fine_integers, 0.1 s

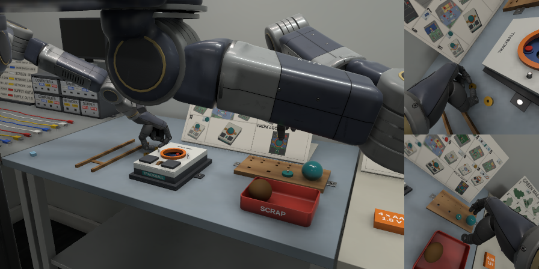R 458 -294 153, 0 0 -100, 100 0 0, 63, tips 15 8 124, 24 85 125, 7 86 126, -10 40 66, -21 40 59. L 516 121 4, 0 0 -100, -91 42 0, 6, tips 18 -32 106, 18 -61 108, 6 -45 63, -10 -43 56, -22 -42 51. Base. Camera -270 -466 382, 83 45 -32, 48 -88 0
45833,-29358,15252,-22157,-22255,10,6269,1477,771,12437,2397,8522,12542,661,8557,12561,-1012,4036,6614,-2110,3951,5932,51600,12112,357,16923,-26441,-30,601,1820,-3207,10638,1810,-6084,10793,622,-4534,6276,-993,-4311,5581,-2168,-4160,5056,0,0,0

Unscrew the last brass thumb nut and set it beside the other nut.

45829,-29362,15256,-22159,-22259,14,6270,1483,778,12439,2393,8510,12536,673,8617,12554,-1016,4044,6571,-2151,3947,5875,51568,12102,195,16954,-26436,-28,1097,1820,-2807,10638,1810,-6484,10793,623,-4501,6257,-1006,-4336,5569,-2110,-4119,5087,-21,0,0
